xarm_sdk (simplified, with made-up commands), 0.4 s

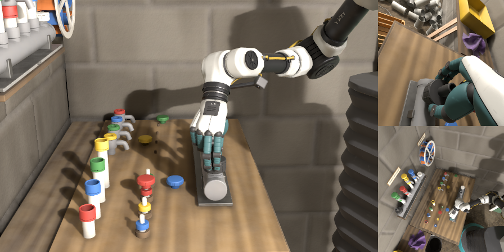R 353 -290 111, -1 0 -100, 64 77 0, 44, tips 15 16 124, 24 74 125, 6 75 125, -10 42 56, -22 41 51. Base. Camera 831 609 552, -39 -86 -33, -91 42 0
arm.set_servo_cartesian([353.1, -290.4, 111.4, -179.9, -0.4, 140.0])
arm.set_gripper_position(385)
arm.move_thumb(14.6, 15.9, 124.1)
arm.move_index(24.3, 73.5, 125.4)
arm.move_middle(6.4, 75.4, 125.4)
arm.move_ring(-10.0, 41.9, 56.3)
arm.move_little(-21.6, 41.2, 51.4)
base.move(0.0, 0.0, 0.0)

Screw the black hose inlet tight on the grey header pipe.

arm.set_servo_cartesian([353.2, -291.7, 111.1, -179.8, 0.1, 93.6])
arm.set_gripper_position(253)
arm.move_thumb(16.4, 36.1, 120.3)
arm.move_index(22.9, 62.6, 123.3)
arm.move_middle(5.5, 63.0, 122.2)
arm.move_ring(-10.1, 42.0, 56.2)
arm.move_little(-21.3, 41.3, 51.3)
base.move(0.0, -0.1, 0.0)
